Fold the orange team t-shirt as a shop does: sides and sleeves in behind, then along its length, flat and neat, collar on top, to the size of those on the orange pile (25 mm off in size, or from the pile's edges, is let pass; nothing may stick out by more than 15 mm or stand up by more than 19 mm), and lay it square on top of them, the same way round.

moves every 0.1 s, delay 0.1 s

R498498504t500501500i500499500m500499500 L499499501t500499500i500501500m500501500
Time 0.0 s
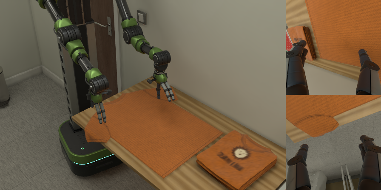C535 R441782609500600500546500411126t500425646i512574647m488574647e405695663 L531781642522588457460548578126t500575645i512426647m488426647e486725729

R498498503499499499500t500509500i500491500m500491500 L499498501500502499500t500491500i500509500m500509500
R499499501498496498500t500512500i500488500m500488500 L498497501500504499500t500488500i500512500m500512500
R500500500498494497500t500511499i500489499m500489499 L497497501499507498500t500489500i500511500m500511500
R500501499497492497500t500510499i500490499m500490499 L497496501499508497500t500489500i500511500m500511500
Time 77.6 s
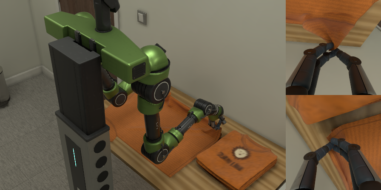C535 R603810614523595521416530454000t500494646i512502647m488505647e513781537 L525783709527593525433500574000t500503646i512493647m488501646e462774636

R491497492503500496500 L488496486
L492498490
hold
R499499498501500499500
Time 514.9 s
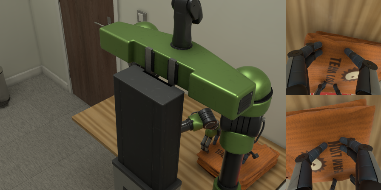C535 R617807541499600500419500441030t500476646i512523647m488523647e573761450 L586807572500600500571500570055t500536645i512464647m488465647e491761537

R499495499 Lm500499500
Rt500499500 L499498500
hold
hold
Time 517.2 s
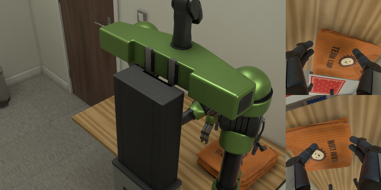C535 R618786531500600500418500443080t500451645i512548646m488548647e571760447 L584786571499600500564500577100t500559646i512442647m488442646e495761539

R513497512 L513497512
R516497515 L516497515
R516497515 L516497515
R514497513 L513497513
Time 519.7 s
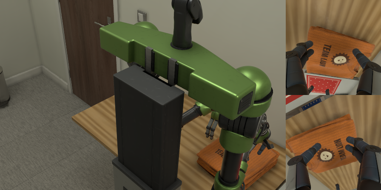C535 R627785534489599499409489459059t500461645i512539646m488536646e576761459 L591785577499600500564500577100t500559646i512442647m488442646e504761541

R502502488497516509500t500497501
R502503488497517510500
R502503488497517510500
R502503487497518511500
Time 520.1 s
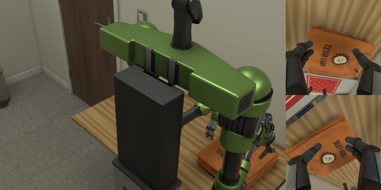C535 R627786530478598499405479476060t500461646i512537646m488538646e577761461 L591785577500600500564500577100t500559646i512442647m488442646e504761541

R501504487497518511500
R500504487497519511500
R500505488497519511500
R499505489499519512500
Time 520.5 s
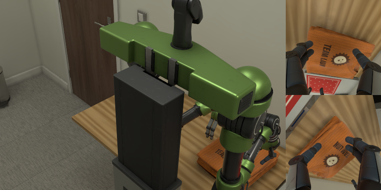C535 R628787526466594502406467496060t500461646i512537646m488538646e579761462 L591785577500600500564500577100t500559646i512442647m488442646e504761541

R499506489500519512500
R498507489502518512500
R497508489504518511500
R497508489505518511500
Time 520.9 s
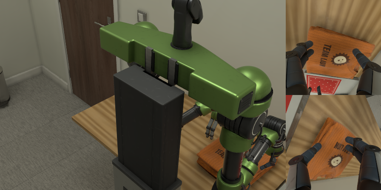C535 R627789523455589510412454515060t500461646i512537646m488538646e579761462 L591785577500600500564500577100t500559646i512442647m488442646e504761541

R497509489505517511500
R497510490505517511500
R497511491505517511500
R497512491505516510500
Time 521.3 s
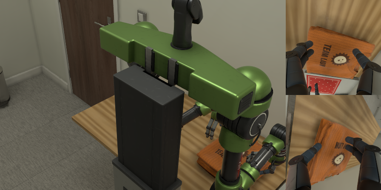C535 R626792520448582524423443528060t500461646i512537646m488538646e577761460 L591785577500600500564500577100t500559646i512442647m488442646e504761541

R496512491505516510500
R496512492505515509500
R496512492505514508500
R496512493504513508500
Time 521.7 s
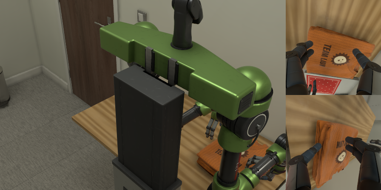C535 R625796518445574539436433538060t500461646i512537646m488538646e574761457 L591785577499600500564500577100t500559646i512442647m488442646e504761541

R496511494504512508500
R496510495504512507500
R496510495503511507500
R496509495503510506500
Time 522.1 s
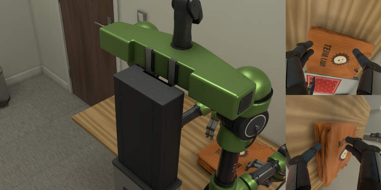C535 R624799516445567550448425542060t500461646i512537646m488538646e570761456 L591785577499600500564500577100t500559646i512442647m488442646e504761541

R497508496503509505500
hold
hold
hold
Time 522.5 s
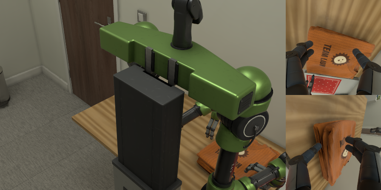C535 R623802515446562557457421544060t500461646i512537646m488538646e567761455 L591785577499600500564500577100t500559646i512442647m488442646e504761541

hold
R497503499
R495505498
R493508497
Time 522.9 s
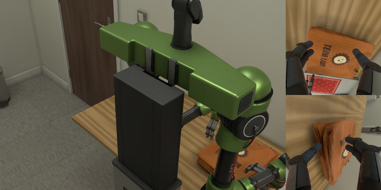C535 R623803515447561558458421545060t500461646i512537646m488538646e567761455 L591785577499600500564500577100t500559646i512442647m488442646e504761541

R492509498
R491509500
R490509501
R490507504
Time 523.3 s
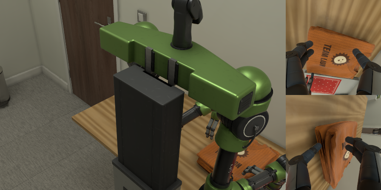C535 R621805514447561558458421545060t500461646i512537646m488538646e565760454 L591785577499600500564500577100t500559646i512442647m488442646e504761541

R489505506
R489503508
R488501509
R489500509
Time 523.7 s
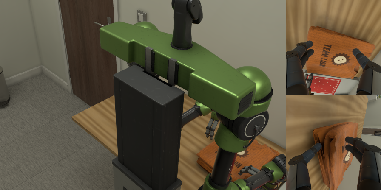C535 R618808517447561558458421545060t500461646i512537646m488538646e563760452 L591785577499600500564500577100t500559646i512442647m488442646e504761541

R490499509
R491499509
R493498507t500501499
R495498505
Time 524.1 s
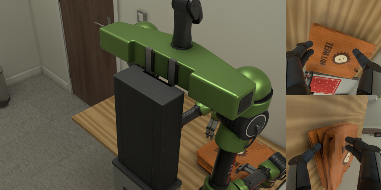C535 R615808519447562558458421545061t500460646i512537646m488538646e563760451 L591785577499600500564500577100t500559646i512442647m488442646e504761541

hold
Rt500502500
hold
hold
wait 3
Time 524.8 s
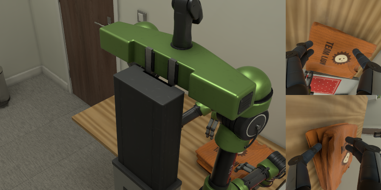C535 R614807520447561558458421545059t500462645i512537646m488538646e563760451 L591785577499600500564500577100t500559646i512442647m488442646e504761541

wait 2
Rt500500501
R499500499499500500500t500499501i500501501
R499502497497500498500
R499503496494500495500t500498500i500501500
R497505496491500492500
R495506498490500490500
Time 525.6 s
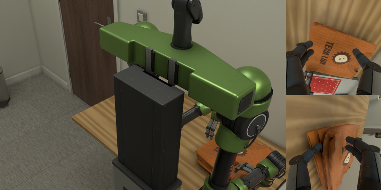C535 R614808520448564556457423547061t500461646i512539647m488538646e563760450 L591785577499600500564500577100t500559646i512442647m488442646e504761541

R493506500490500490500
R493506501491500491500
R494504501
hold
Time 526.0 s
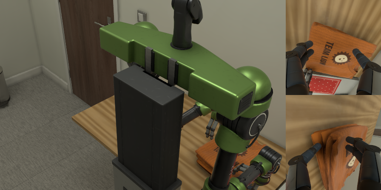C535 R613810519455575549449434555062t500460646i512539646m488538646e562759447 L591785577499600500564500577100t500559646i512442647m488442646e504761541

hold
hold
hold
R499500500497500497500t500505499i500495500m500495500
R499502500494500494500
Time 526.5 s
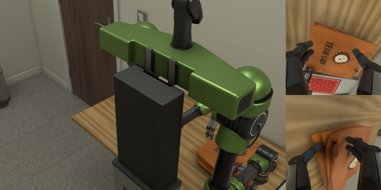C535 R612811520457577547448436557062t500460646i512539646m488538646e562759447 L591785577499600500564500577100t500559646i512442647m488442646e504761541

R499503501491500491500t500505500i500495500
R498504501489500489500t500501500i500499500m500499500
R498504502488500488500t500506500i500496500m500496500
R498504502487500488500t500502500i500497500m500498500
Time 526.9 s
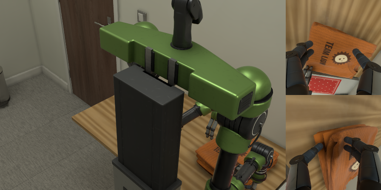C535 R612812520463584540443446562052t500465645i512534646m488534646e563759445 L591785577499600500564500577100t500559646i512442647m488442646e504761541

R498504501488500488500t500507499i500494499m500495499
R497504501489500489500t500499500i500499500m500499500
R498503500492500492500t500499500
Rt500498501m500501501
